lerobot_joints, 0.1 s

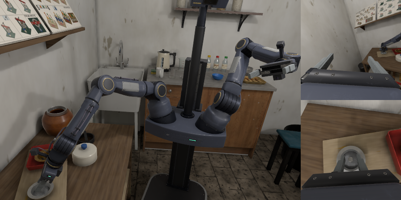R joints 28 64 9 55 -70 41 -104, 649 -527 52, 28 -45 -85, -85 -52 0, 36. L joints 9 -37 -19 118 56 61 67, 322 283 567, 83 -55 -7, -53 -74 -41, 110. Torso joints 573. Base. Camera 1146 65 756, -88 -24 -41, -28 96 6
{"right_j1.pos": 28.1, "right_j2.pos": 64.1, "right_j3.pos": 8.5, "right_j4.pos": 54.8, "right_j5.pos": -69.8, "right_j6.pos": 41.3, "right_j7.pos": -103.8, "right_grip.pos": 32, "left_j1.pos": 9.2, "left_j2.pos": -37.5, "left_j3.pos": -19.1, "left_j4.pos": 117.5, "left_j5.pos": 56.4, "left_j6.pos": 60.8, "left_j7.pos": 66.8, "left_grip.pos": 100, "t1.pos": 573.3, "forward.pos": 0.0, "left.pos": 0.0, "turn_left.pos": 0.0}

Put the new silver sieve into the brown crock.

{"right_j1.pos": 28.3, "right_j2.pos": 65.2, "right_j3.pos": 8.1, "right_j4.pos": 54.2, "right_j5.pos": -70.1, "right_j6.pos": 40.5, "right_j7.pos": -103.5, "right_grip.pos": 32, "left_j1.pos": 9.2, "left_j2.pos": -37.5, "left_j3.pos": -19.1, "left_j4.pos": 117.6, "left_j5.pos": 56.4, "left_j6.pos": 60.9, "left_j7.pos": 66.8, "left_grip.pos": 100, "t1.pos": 573.4, "forward.pos": 0.0, "left.pos": 0.0, "turn_left.pos": 0.0}
